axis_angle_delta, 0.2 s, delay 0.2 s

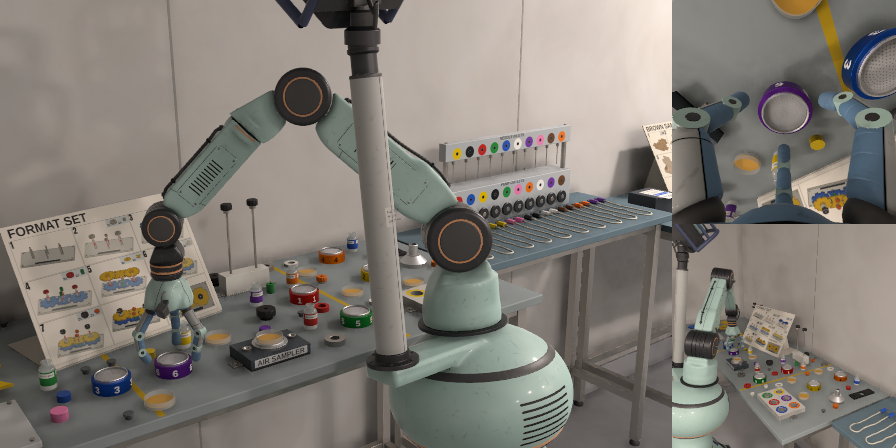R 283 439 896, -1 1 -100, 87 49 0, 87, tips 0 -52 147, 45 26 146, -45 26 147. Base. Camera -1051 988 1539, 79 -55 -27, -58 -81 -2

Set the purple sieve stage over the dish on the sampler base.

position: 0.2 0.0 -2.6; gripper: 6.8; thumb: 0.0 0.8 0.0; index: -0.7 -0.4 0.0; middle: 0.7 -0.3 0.0
base: 0.0 0.0 0.0
